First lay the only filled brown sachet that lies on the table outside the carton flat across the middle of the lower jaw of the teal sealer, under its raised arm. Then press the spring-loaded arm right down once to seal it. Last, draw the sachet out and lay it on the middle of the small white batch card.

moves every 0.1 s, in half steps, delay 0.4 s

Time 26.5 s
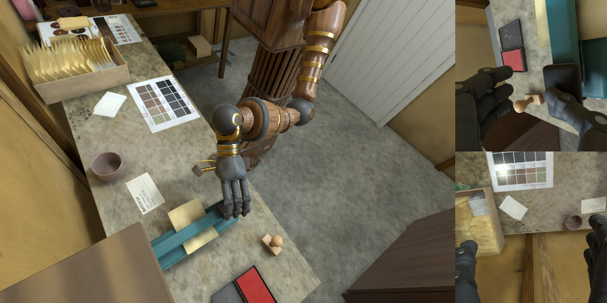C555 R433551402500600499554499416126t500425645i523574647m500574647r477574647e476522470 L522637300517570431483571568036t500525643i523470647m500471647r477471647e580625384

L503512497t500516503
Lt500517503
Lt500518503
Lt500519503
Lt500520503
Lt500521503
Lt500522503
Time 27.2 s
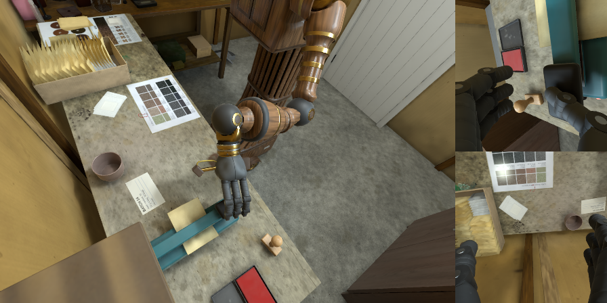C555 R433551402500600499554499416126t500425645i523574647m500574647r477574647e476522470 L522637300517570431482571568036t500525644i523470647m500471647r477471647e580625384

Lt500522503
Lt500523502
Lt500524502
hold
L499498496
L492468492
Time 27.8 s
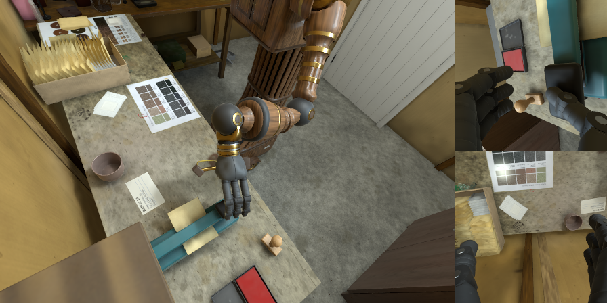C555 R433551402500600499554499416126t500425645i523574647m500574647r477574647e476522470 L522637300517570431482571568038t500527644i523470647m500471647r477471647e580625384

L487440489502500500500
R498500498 L480422486t500512500
L475414481t500505500
R498500500 L473414480500500498500t500499500
L466430502t500495500
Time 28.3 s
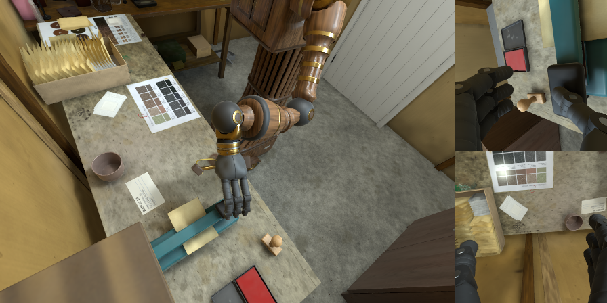C555 R433551402500600500554500416126t500425645i523574647m500574647r477574647e477522470 L521632299517571431483571569052t500541646i523470647m500471647r477471647e577622381

L453454535t500492500
L443488554496496499500t500491499
L441526556493490497500t500491499
L446564543488486494500t500491499
L454590523484482493500t500493499
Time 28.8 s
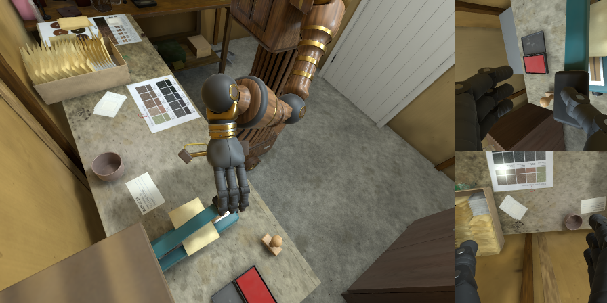C555 R433551402500600500554500416126t500425645i523574647m500574647r477574647e476523470 L513611297518571432483570569055t500544646i523470647m500471647r477471647e561616378

L458602512482478492500
L459602509482478492500
L461594509482480494500
L465582508485484495500
L471574507487486495500
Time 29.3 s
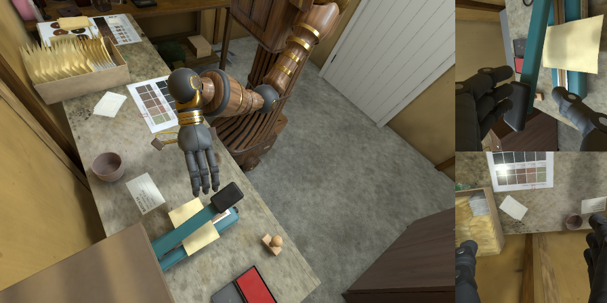C555 R433551402500600500554500416126t500425645i523574647m500574647r477574647e476523470 L499626308530563429478577560044t500533645i523470647m500471647r477471647e545623396

L475564506489486496500
L480552504493490497500
L488528503496494499500
hold
hold
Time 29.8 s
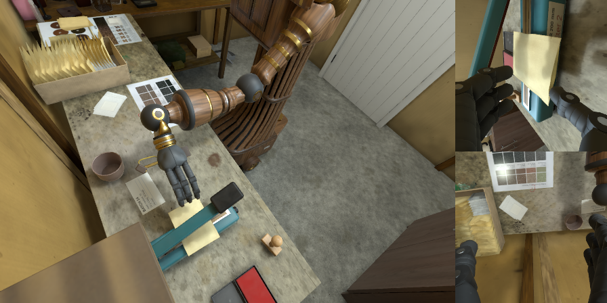C555 R433551402500600500554500416126t500425645i523574647m500574647r477574647e476523470 L490649310547550427475587543042t500531645i523470647m500471647r477471647e531617401

hold
L502500500
hold
hold
L502500500
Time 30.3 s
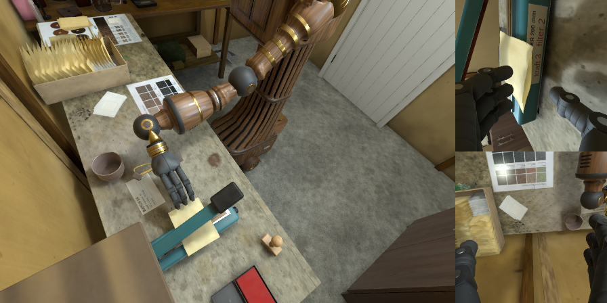C555 R433551402500600500554500416126t500425645i523574647m500574647r477574647e476523470 L487654310550547427474588539042t500531645i523470647m500471647r477471647e528613401

hold
hold
hold
hold
R502498500 L504496491500508500500
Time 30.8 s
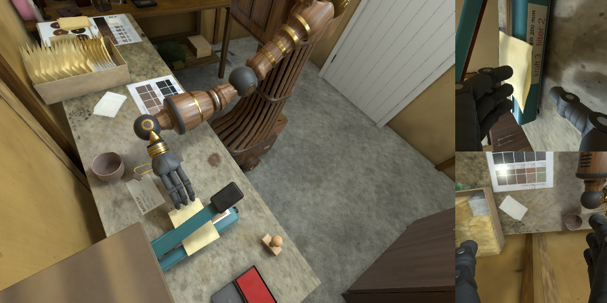C555 R433551402500600500554500416126t500425645i523574647m500574647r477574647e476523470 L487655310550547427474588539042t500531645i523470647m500471647r477471647e528613400

R498500500e505488503 L506494482500512500500
Re503488505 L513494475500508500500
R500498502 L518494471498504500500
L520496471
L517498474
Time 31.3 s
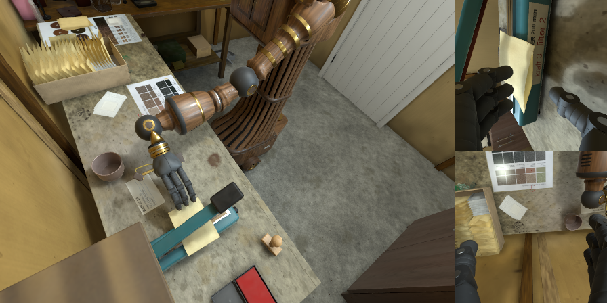C555 R433551402500600500554500416126t500425645i523574647m500574647r477574647e476523470 L488655309548547426474588540042t500531645i523470647m500471647r477471647e530615401

L511500483
R502498500e500508498 L505500495
hold
hold
hold
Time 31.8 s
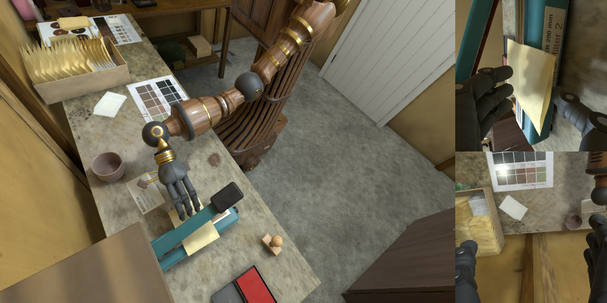C555 R433551402500600500554500416126t500425645i523574647m500574647r477574647e476521470 L492654301545547424476588540042t500531645i523470647m500471647r477471647e534616397

hold
hold
L500498502
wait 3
L502498500t500497502i500502501m500502501r500502501
Li500506499m500506499r500506499
hold
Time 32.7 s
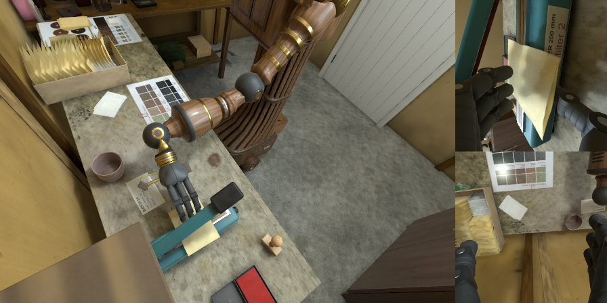C555 R433551402500600500554500416126t500425645i523574647m500574647r477574647e476522470 L493654301545547424476588540042t500531645i523470647m500471647r477471647e534616397

Lt500495501i500506499m500506499r500506499
Lt500494500i500506499m500506499r500506499
R502498502 Lt500493499i500506498m500506498r500506498
L500498502t500493499i500506498m500506498r500506498
R500500500 Lt500493499i500506498m500506498r500506498
L500500498t500494499i500505498m500505498r500505498
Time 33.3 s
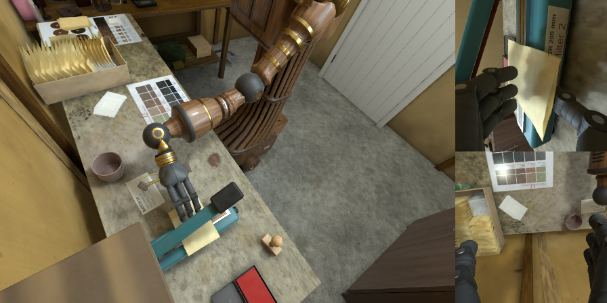C555 R433551402500600500554500416126t500425645i523574647m500574647r477574647e476523470 L493654301545547424476588540032t500527647i523476646m500477646r477477646e534616397

Lt500494499i500505498m500505498r500505498
Lt500494499i500505498m500505498r500505498
R502498502 Li500505498m500505498r500505498
Li500505498m500505498r500505499
Lt500498500i500505498m500505498r500504499
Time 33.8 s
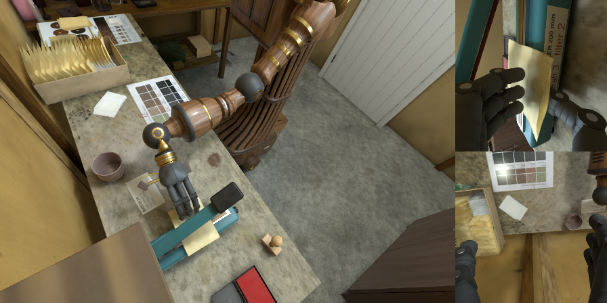C555 R433551402500600500554500416126t500425645i523574647m500574647r477574647e476523470 L493654301545547424476588540016t500519646i523485644m500485643r477485643e534616397

Li500504499m500505498r500504499
Li500504499m500505498r500504499
Li500504499m500505498r500504499
Li500504499m500505498r500504499
Li500504499m500505498r500504499
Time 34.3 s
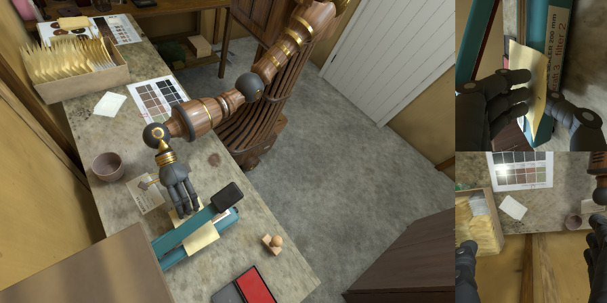C555 R433551402500600500554500416126t500425645i523574647m500574647r477574647e476523470 L493654301545547424476588540003t500514645i523492641m500493640r477492641e534616397

Li500504498m500505497r500504498
Li500504498m500505497r500504498
Li500504498r500504498
Lm500505497r500504499
Li500503499r500504499
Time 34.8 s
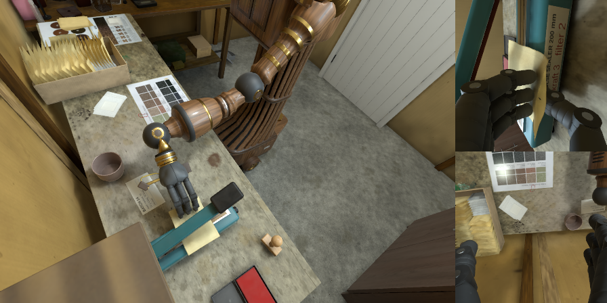C555 R433551402500600500554500416126t500425645i523574647m500574647r477574647e476523470 L493654301545547424476588540000t500514645i523497639m500496639r477497639e534616397

Li500503499m500505497
Li500503499r500504498
Li500503499m500505497r500504498
Li500503499
Li500503499
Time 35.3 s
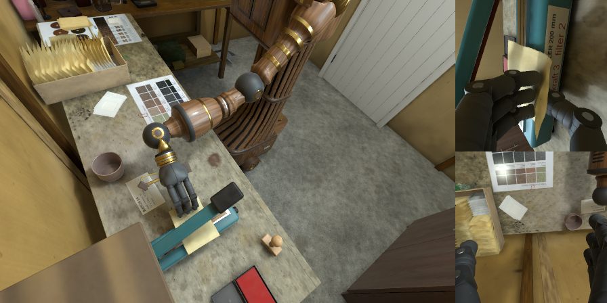C555 R433551402500600500554500416126t500425645i523574647m500574647r477574647e476523470 L493654301545547424476588540000t500515646i523501637m500498638r477502638e534616397

hold
hold
L495482507
L491462514
L485454526502500502500
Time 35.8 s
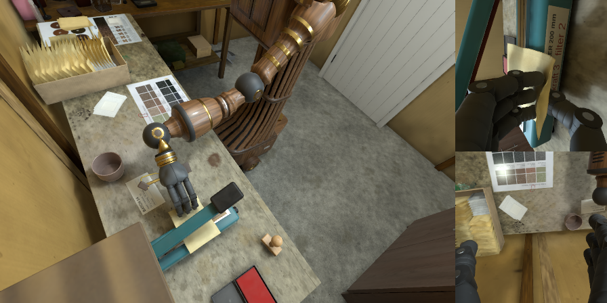C555 R433551402500600500554500416126t500425645i523574647m500574647r477574647e476523470 L493654301545547424476588540000t500515646i523505637m500499638r477504637e534616397

L478452538507500503500
R500498502 L464456551509500504500
R498500500 L453462564512500506500
L449466571514500507500
L452466568512502508500
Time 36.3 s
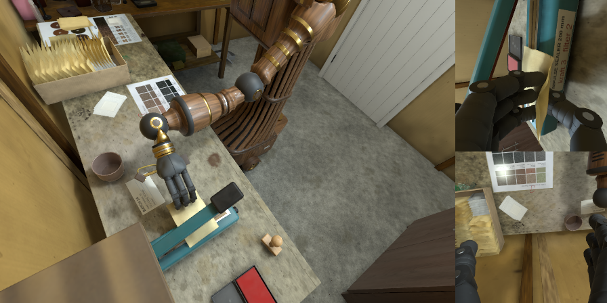C555 R433551402500600500554500416126t500425645i523574647m500574647r477574647e476522470 L490644306544549425475587543000t500515646i523505636m500499638r477505637e533617400

L459472554510514506500
L466482541505524503500
L477494526500530502500
L481500515498534500500
L482502510498534498500
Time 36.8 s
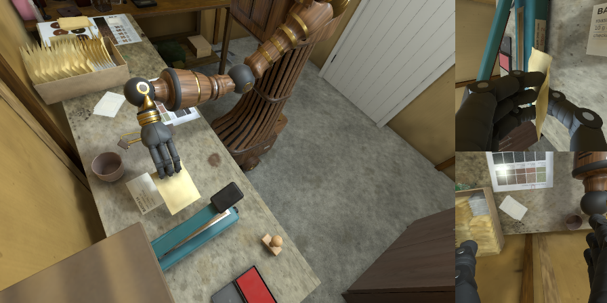C555 R433551402500600500554500416126t500425645i523574647m500574647r477574647e476522470 L476635324537560429472580553000t500515646i523505636m500499637r477505637e527617409

L482500512496534499500
Re498506498 L482500512496534501500
L482500510498534500500m500504497
L482500510498536500500
R500500500 L484500510496536499500m500504498
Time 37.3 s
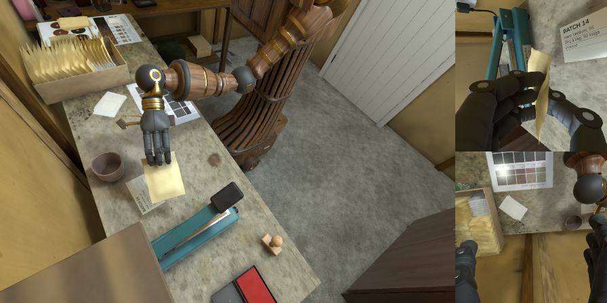C555 R433551402500600500554500416126t500425645i523574647m500574647r477574647e477521470 L469635329513559421490581558000t500515646i523505636m500499637r477505637e532625417

L484500510496532499500
L484500510496530501500
L487500507498526500500m500504498
L491500504498520500500
L495500503
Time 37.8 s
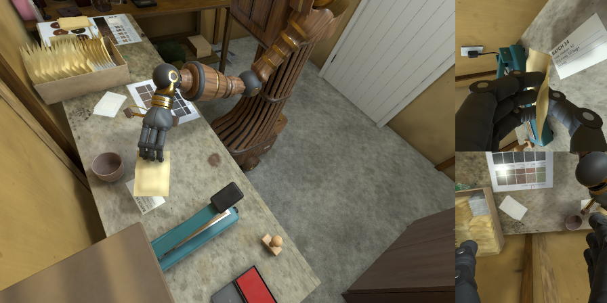C555 R433551402500600500554500416126t500425645i523574647m500574647r477574647e476522470 L464635331489557419508582557000t500516646i523505636m500500637r477505636e539630421

Lm500504498
hold
hold
Lm500504498
hold
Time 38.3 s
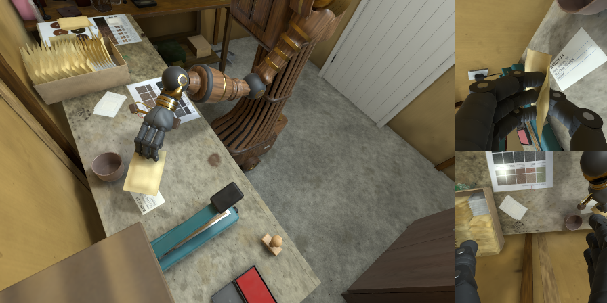C555 R433551402500600500554500416126t500425645i523574647m500574647r477574647e476522470 L461635333475556421517583553000t500516646i523505636m500500637r477505636e544633422

L502500500500502500500
hold
L500498500500500500500
Lm500504498
hold
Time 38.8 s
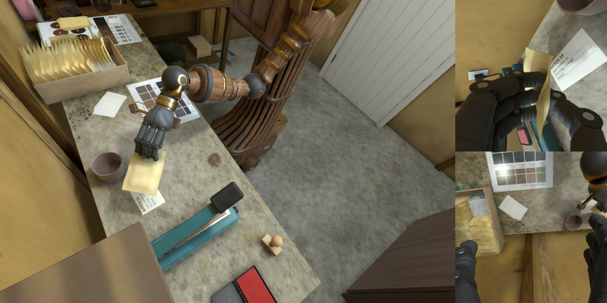C555 R433551402500600500554500416126t500425645i523574647m500574647r477574647e476522470 L461635333474556421518583553000t500516646i523505636m500501637r477505636e544633422

hold
R500498500 L502500500
R500500498
hold
Lm500504498
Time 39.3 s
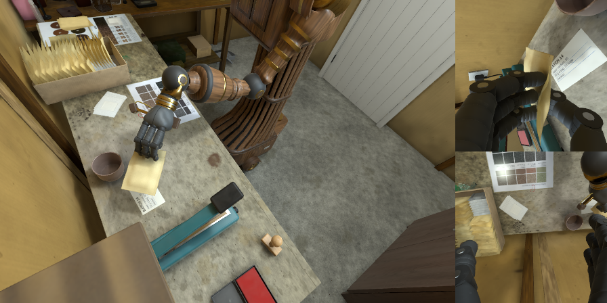C555 R433551402500600500554500416126t500425645i523574647m500574647r477574647e476522470 L461635333474556421518583553000t500516646i523505636m500501637r477505636e544633422

L500504498
L496520493
L493536487
L492542483m500504498
L492544483
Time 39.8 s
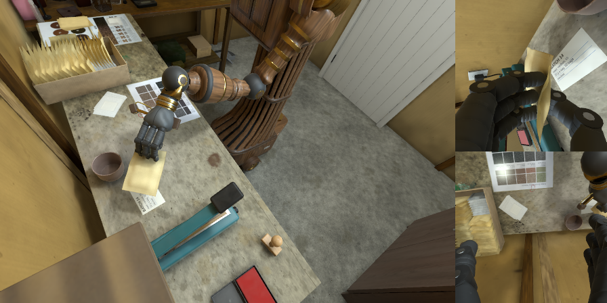C555 R433551402500600500554500416126t500425645i523574647m500574647r477574647e476523470 L461636333475556421518583553000t500517646i523505636m500501637r477505636e544633421

L492542483
L492542483
R502498500e498506498 L493542485
L495542489504500499500m500504498
R500500500 L499534496512500497500
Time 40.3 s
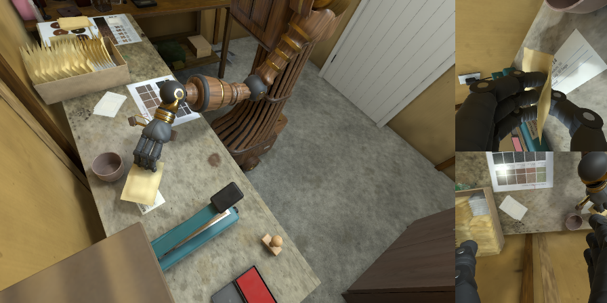C555 R433551402500600500554500416126t500425645i523574647m500574647r477574647e476522470 L459646329475556421518583553000t500517646i523505636m500501636r477505636e545633419

L501524506518500496500
L504516509515500494500
L504512507513500495500
hold
Lm500504498
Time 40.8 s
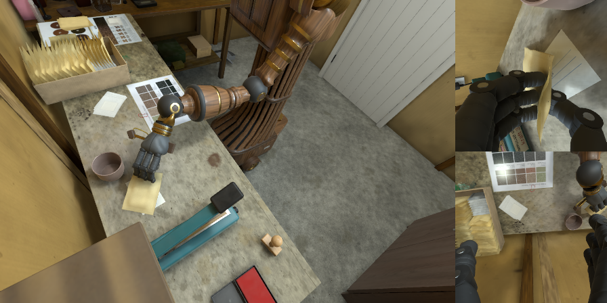C555 R433551402500600500554500416126t500425645i523574647m500574647r477574647e476522470 L458658326476562425519578559000t500517646i523505636m500502636r477505636e544632415

L500500502
hold
hold
hold
Lt500506498i500469511m500473511r500469511
Lt500515498i500456512m500468512r500456512
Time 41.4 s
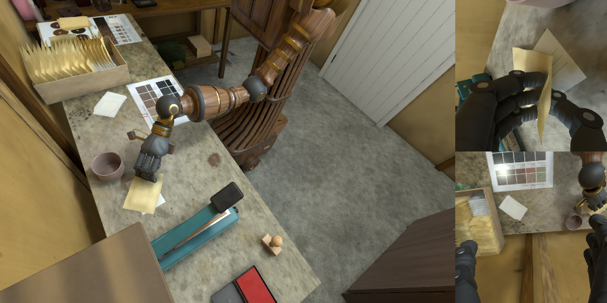C555 R433551402500600500554500416126t500425645i523574647m500574647r477574647e476523470 L458660327477567429521574564000t500517646i523505636m500502636r477505636e543631414

Lt500517497i500462509m500464510r500462509
Lt500511500i500485502m500483503r500485502
Lt500504500i500500499m500496499r500500499
Li500505499m500503499r500505499
Lt500498500
hold
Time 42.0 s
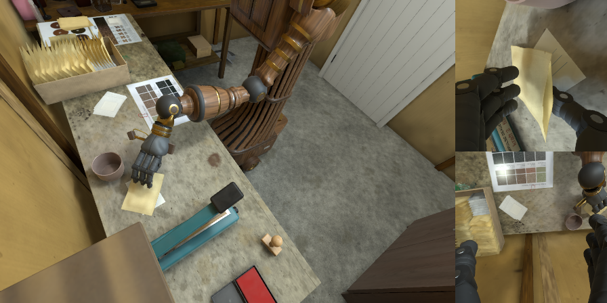C555 R433551402500600500554500416126t500425645i523574647m500574647r477574647e476523470 L458660327477567429521574564040t500529644i523468648m500471648r477468648e543631414

L503498503t500499500
R500498502 L503498505
R498500500 L501500514
L504500528
L513496538500502500500
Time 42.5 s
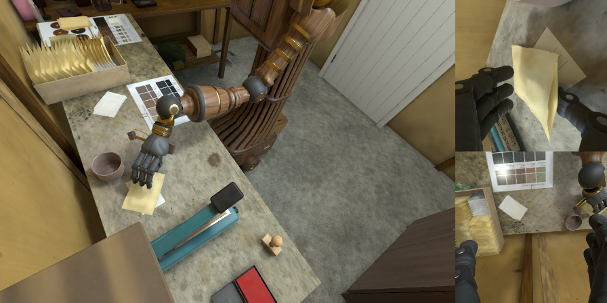C555 R433551401500600500554500416126t500425645i523574647m500574647r477574647e476523470 L459660327477567429520574564041t500530645i523471647m500471647r477471647e544631415

L518490545
R502498502 L526482543498510502500
R502498500 L541466534495522503500
L547454528495528503500
L547450526495530503500
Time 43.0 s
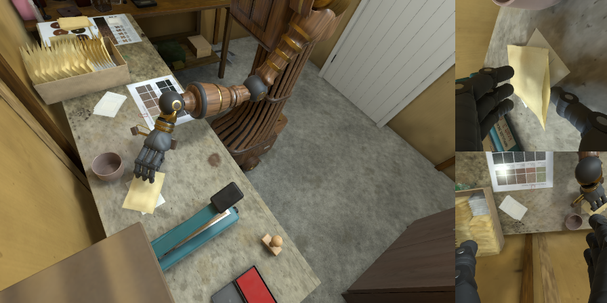C555 R433551402500600500554500416126t500425645i523574647m500574647r477574647e476523470 L460659333477567429521574564041t500530645i523472647m500471647r477472647e546634419

L545452525493532504500
L543454525493530504500
L538458522495526503500
L528468516497522503500
R500500500 L519480510498514502500
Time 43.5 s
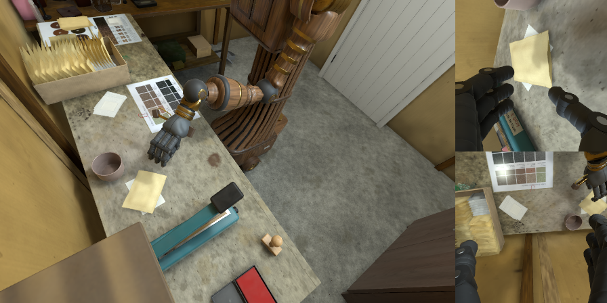C555 R433551402500600500554500416126t500425645i523574647m500574647r477574647e476523470 L470650343461563433531577555041t500530645i523472647m500471647r477472647e561641425

hold
hold
hold
hold
hold
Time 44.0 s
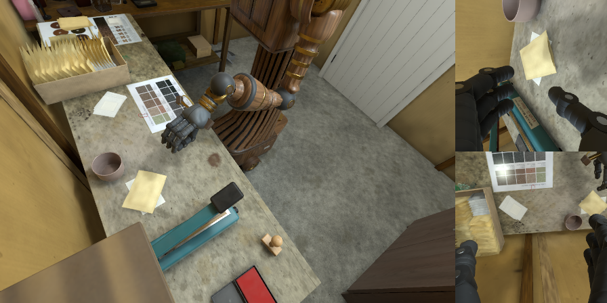C555 R433551402500600500554500416126t500425645i523574647m500574647r477574647e476523470 L479640348445559441540581544041t500530645i523472647m500471647r477472647e578643420

hold
L500498498
hold
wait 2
L502498502
hold
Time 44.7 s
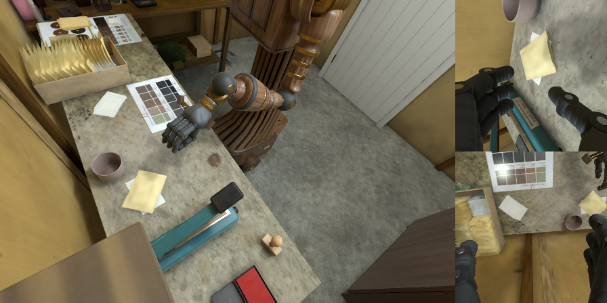C555 R433551402500600500554500416126t500425645i523574647m500574647r477574647e476523470 L479640348445559441540581544041t500530645i523472647m500471647r477472647e579643420

R500500500 L502500500
L502500498
hold
hold
hold
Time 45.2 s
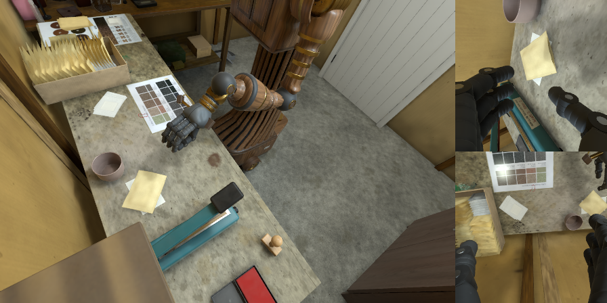C555 R433551402500600500554500416126t500425645i523574647m500574647r477574647e476523470 L479640349445559441540581543041t500530645i523472647m500471647r477472647e579643420

R500498502
hold
hold
hold
hold
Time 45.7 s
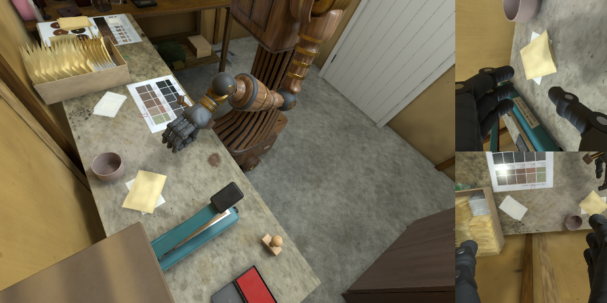C555 R433551402500600500554500416126t500425645i523574647m500574647r477574647e476523470 L479640348445559441540581544041t500530645i523472647m500471647r477472647e579643419

hold
hold
hold
hold
hold
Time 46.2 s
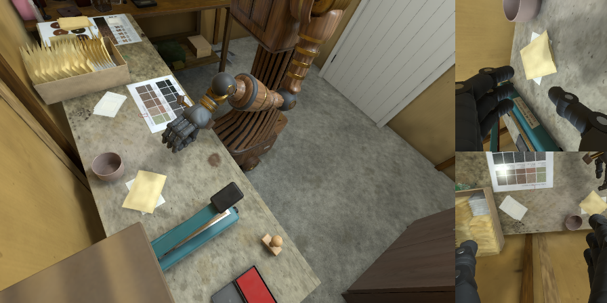C555 R433551402500600500554500416126t500425645i523574647m500574647r477574647e476523470 L479640348445559441540581544041t500530645i523472647m500471647r477472647e579643420

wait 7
R502498502 L500498502
hold
Re503492503
done
